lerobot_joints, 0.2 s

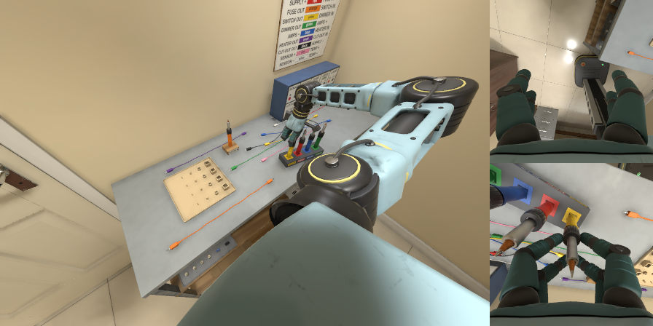R joints 63 113 -84 96 -79 65 71, 286 -615 134, 10 0 -100, -1 100 0, 22, tips 18 -19 131, 19 19 131, -19 8 128, -19 -8 128. L joints 136 67 -115 118 -67 98 -41, 391 269 328, 0 0 -100, 0 -100 0, 112, tips 19 66 131, 19 -66 131, -19 -66 131, -19 66 131. Torso joints 723. Base. Head -52 50. Camera 100 -62 619, 40 -51 -76, -78 -62 0
{"right_j1.pos": 63.4, "right_j2.pos": 113.3, "right_j3.pos": -84.0, "right_j4.pos": 96.3, "right_j5.pos": -79.3, "right_j6.pos": 65.3, "right_j7.pos": 70.8, "right_grip.pos": 20, "right_thumb_x.pos": 18.1, "right_thumb_y.pos": -18.8, "right_thumb_z.pos": 130.7, "right_index_x.pos": 18.6, "right_index_y.pos": 19.2, "right_index_z.pos": 131.1, "right_middle_x.pos": -18.6, "right_middle_y.pos": 7.6, "right_middle_z.pos": 128.0, "right_ring_x.pos": -18.6, "right_ring_y.pos": -7.6, "right_ring_z.pos": 128.0, "left_j1.pos": 135.5, "left_j2.pos": 66.6, "left_j3.pos": -115.1, "left_j4.pos": 117.5, "left_j5.pos": -66.9, "left_j6.pos": 97.6, "left_j7.pos": -41.3, "left_grip.pos": 100, "left_thumb_x.pos": 18.6, "left_thumb_y.pos": 66.1, "left_thumb_z.pos": 131.0, "left_index_x.pos": 18.6, "left_index_y.pos": -66.1, "left_index_z.pos": 131.0, "left_middle_x.pos": -18.6, "left_middle_y.pos": -66.1, "left_middle_z.pos": 131.0, "left_ring_x.pos": -18.6, "left_ring_y.pos": 66.1, "left_ring_z.pos": 131.0, "t1.pos": 722.9, "forward.pos": 0.0, "left.pos": 0.0, "turn_left.pos": 0.0, "pan.pos": -51.6, "tilt.pos": 49.5}

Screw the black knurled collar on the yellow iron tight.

{"right_j1.pos": 63.6, "right_j2.pos": 113.3, "right_j3.pos": -84.0, "right_j4.pos": 96.2, "right_j5.pos": -78.8, "right_j6.pos": 65.8, "right_j7.pos": 64.1, "right_grip.pos": 28, "right_thumb_x.pos": 18.1, "right_thumb_y.pos": -24.8, "right_thumb_z.pos": 130.7, "right_index_x.pos": 18.6, "right_index_y.pos": 23.3, "right_index_z.pos": 131.1, "right_middle_x.pos": -18.6, "right_middle_y.pos": 18.6, "right_middle_z.pos": 130.0, "right_ring_x.pos": -18.6, "right_ring_y.pos": -18.7, "right_ring_z.pos": 130.0, "left_j1.pos": 135.5, "left_j2.pos": 66.6, "left_j3.pos": -115.1, "left_j4.pos": 117.5, "left_j5.pos": -66.9, "left_j6.pos": 97.6, "left_j7.pos": -41.4, "left_grip.pos": 100, "left_thumb_x.pos": 18.6, "left_thumb_y.pos": 66.1, "left_thumb_z.pos": 131.0, "left_index_x.pos": 18.6, "left_index_y.pos": -66.1, "left_index_z.pos": 131.0, "left_middle_x.pos": -18.6, "left_middle_y.pos": -66.1, "left_middle_z.pos": 131.0, "left_ring_x.pos": -18.6, "left_ring_y.pos": 66.1, "left_ring_z.pos": 131.0, "t1.pos": 722.9, "forward.pos": 0.0, "left.pos": -0.1, "turn_left.pos": 0.0, "pan.pos": -51.5, "tilt.pos": 49.5}
